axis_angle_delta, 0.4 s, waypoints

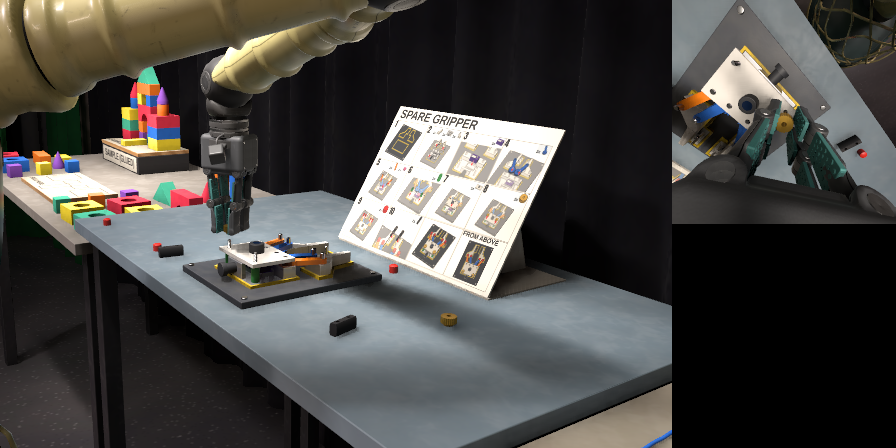R 541 -87 97, 0 0 -100, -42 91 0, 19. Base. Camera -122 -1125 408, 63 73 -25, 76 -65 2

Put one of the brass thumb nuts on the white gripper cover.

position: -0.2 0.1 -0.6; rotation: 0.72 -0.33 -0.61 0.2; gripper: 0.0
base: 0.0 0.0 0.0
